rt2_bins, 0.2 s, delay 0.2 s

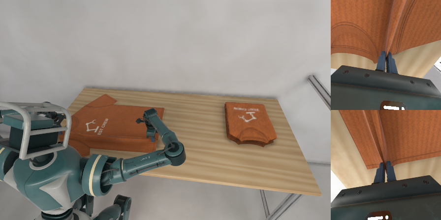R 407 -346 845, -1 0 -100, 100 4 -1, 7. L 383 274 845, 0 0 -100, -100 -3 0, 6. Base. Camera -308 -576 1751, 73 15 -67, 17 -99 -4

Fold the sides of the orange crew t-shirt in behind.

0 141 128 140 130 119 128 238 142 129 140 128 120 129 238 128 128 128
